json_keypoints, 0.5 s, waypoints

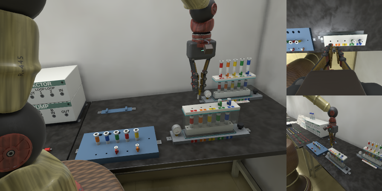R 304 -559 1042, 0 1 -100, -29 -96 -1, 12. Base. Camera -278 -142 1352, 86 -28 -43, -35 -93 -9
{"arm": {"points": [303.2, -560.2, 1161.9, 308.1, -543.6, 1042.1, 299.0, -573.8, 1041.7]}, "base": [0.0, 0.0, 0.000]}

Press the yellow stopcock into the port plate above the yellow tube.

{"arm": {"points": [296.8, -615.6, 1132.2, 299.9, -605.5, 1012.2, 294.2, -624.7, 1012.1]}, "base": [-0.1, -0.2, 0.000]}
